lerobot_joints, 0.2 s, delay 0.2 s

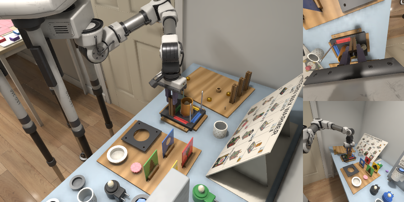R joints -42 104 86 128 77 85 36, 585 -146 113, 0 0 -100, -86 51 0, 19. Torso joints 592. Base. Camera 647 -860 754, -15 73 -66, 99 13 -8
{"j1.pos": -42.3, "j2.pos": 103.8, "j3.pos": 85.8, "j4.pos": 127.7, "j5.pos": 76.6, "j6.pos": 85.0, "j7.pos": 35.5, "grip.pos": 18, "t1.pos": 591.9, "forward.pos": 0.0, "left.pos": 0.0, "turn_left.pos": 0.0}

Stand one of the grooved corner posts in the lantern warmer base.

{"j1.pos": -42.1, "j2.pos": 103.4, "j3.pos": 86.6, "j4.pos": 127.9, "j5.pos": 77.3, "j6.pos": 84.5, "j7.pos": 35.4, "grip.pos": 28, "t1.pos": 591.9, "forward.pos": 0.0, "left.pos": 0.1, "turn_left.pos": 0.0}
